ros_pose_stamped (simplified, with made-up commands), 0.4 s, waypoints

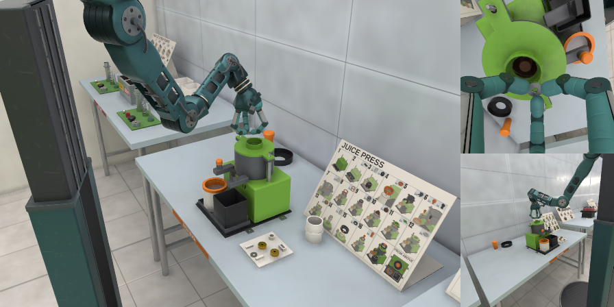R 422 287 290, 0 -1 -100, -87 50 0, 16, tips 0 -20 136, 12 7 136, -13 7 136. Base. Camera 221 -926 860, 10 88 -46, 99 -13 -2
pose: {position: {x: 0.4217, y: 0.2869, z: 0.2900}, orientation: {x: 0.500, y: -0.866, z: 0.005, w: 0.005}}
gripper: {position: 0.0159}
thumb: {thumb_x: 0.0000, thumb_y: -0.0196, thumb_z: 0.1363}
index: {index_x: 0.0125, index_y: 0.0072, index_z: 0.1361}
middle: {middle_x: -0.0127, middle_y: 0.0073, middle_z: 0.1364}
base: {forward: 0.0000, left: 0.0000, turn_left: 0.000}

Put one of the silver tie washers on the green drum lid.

pose: {position: {x: 0.4080, y: 0.3561, z: 0.2725}, orientation: {x: 0.524, y: -0.852, z: 0.000, w: 0.001}}
gripper: {position: 0.0014}
thumb: {thumb_x: 0.0000, thumb_y: -0.0167, thumb_z: 0.1347}
index: {index_x: 0.0092, index_y: 0.0053, index_z: 0.1337}
middle: {middle_x: -0.0089, middle_y: 0.0054, middle_z: 0.1338}
